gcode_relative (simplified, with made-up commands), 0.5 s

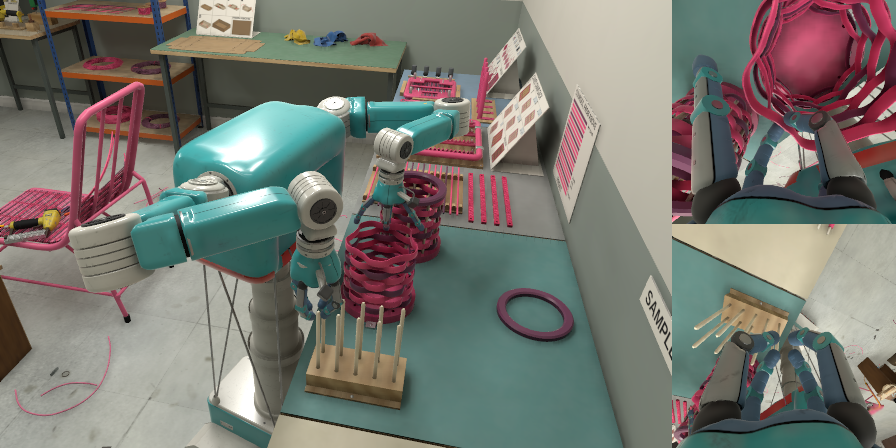R 348 -350 282, 1 0 -100, -100 10 -1, 19, tips 0 -16 123, 16 0 123, 0 16 123, -15 0 123. L 292 99 181, 0 -1 -100, 28 -96 1, 4, tips 0 9 122, 85 0 118, 0 -9 123, -76 0 121. Base. Camera 680 -919 880, -39 74 -54, 88 47 2

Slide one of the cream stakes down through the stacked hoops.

T1 G91 G1 X-5.9 Y14.0 Z-4.0 A0.0 B0.0 C0.0 S18.5
T2 G91 G1 X0.2 Y3.1 Z14.9 A0.0 B0.0 C0.0 S38.5
T2 M100 (thumb) 0.0 14.2 1.7
T2 M100 (index) 8.0 0.0 -6.4
T2 M100 (middle) 0.0 -14.2 0.8
T2 M100 (ring) -14.3 0.0 -9.3
